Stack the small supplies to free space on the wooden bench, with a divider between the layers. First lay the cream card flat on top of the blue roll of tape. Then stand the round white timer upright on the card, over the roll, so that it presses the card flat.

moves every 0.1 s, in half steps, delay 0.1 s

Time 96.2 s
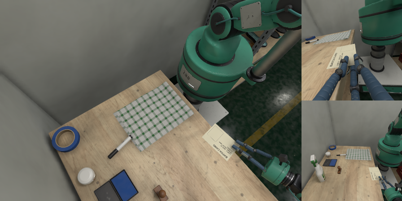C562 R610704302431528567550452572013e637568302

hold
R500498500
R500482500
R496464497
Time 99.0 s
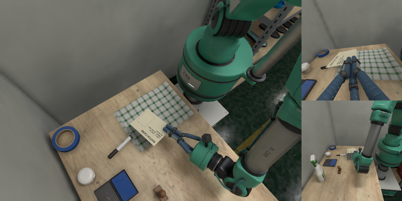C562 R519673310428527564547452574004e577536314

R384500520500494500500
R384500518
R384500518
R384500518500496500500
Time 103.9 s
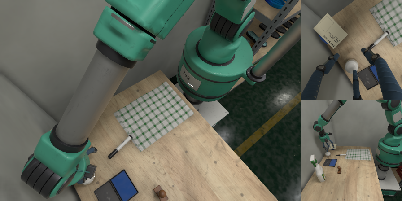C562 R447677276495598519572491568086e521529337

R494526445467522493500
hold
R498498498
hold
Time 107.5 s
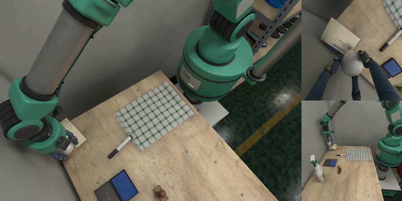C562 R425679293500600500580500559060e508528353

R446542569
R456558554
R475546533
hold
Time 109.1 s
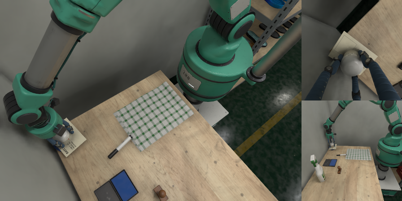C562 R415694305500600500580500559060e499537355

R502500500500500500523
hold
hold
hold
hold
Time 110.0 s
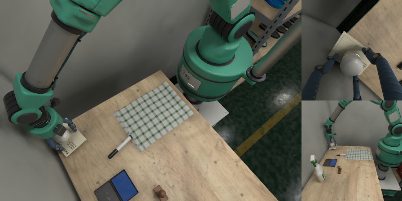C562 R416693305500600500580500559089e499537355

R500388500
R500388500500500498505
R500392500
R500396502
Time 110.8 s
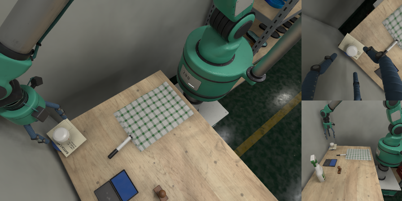C562 R415660305500600500580500559100e510521362

hold
hold
hold
hold
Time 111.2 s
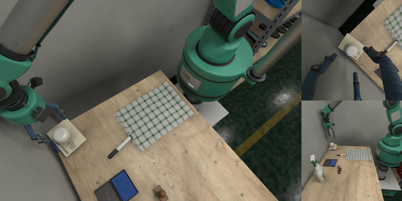C562 R416660305500600500580500559100e510521362

hold
hold
hold
hold
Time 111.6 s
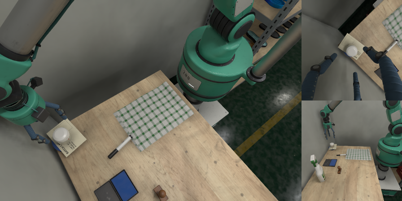C562 R416660305500600500580500559100e510521362

hold
hold
hold
hold
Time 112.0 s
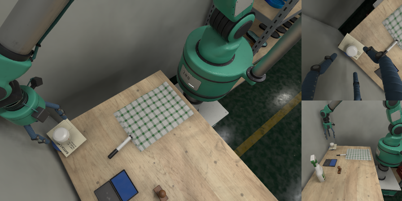C562 R416660305500600500580500559100e510521362

done
